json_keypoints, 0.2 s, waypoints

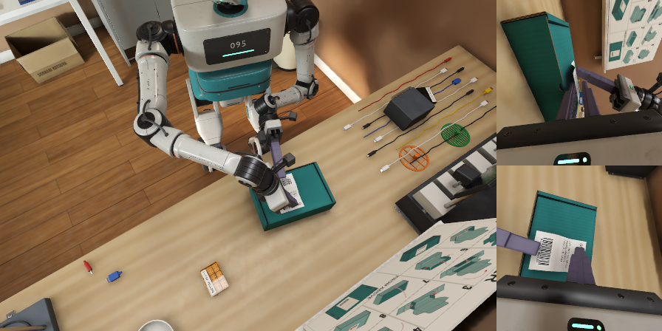R 599 50 90, 13 48 -87, 98 6 18, 0. L 506 42 97, 99 -8 -12, 12 1 99, 14. Base. Camera 844 -153 929, -43 11 -90, 26 97 0
{"right": {"points": [582.9, -7.4, 193.8, 588.7, 49.7, 88.0, 608.4, 50.8, 91.6]}, "left": {"points": [387.6, 52.3, 111.8, 508.4, 42.4, 114.2, 504.2, 42.0, 80.2]}, "base": [0.0, 0.0, 0.000]}

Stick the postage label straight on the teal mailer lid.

{"right": {"points": [583.4, -7.7, 191.0, 588.9, 49.1, 85.0, 608.6, 50.2, 88.5]}, "left": {"points": [380.6, 53.8, 113.2, 501.4, 43.8, 115.2, 497.1, 43.4, 81.2]}, "base": [-0.1, 0.0, 0.000]}
